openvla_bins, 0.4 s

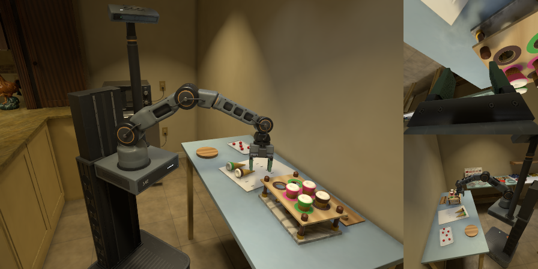R 253 144 1009, -3 99 14, 99 4 -11, 66. Base. Camera 1522, 1 -93 -37

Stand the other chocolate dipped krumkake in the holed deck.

108 125 155 167 172 135 179 128 128 128
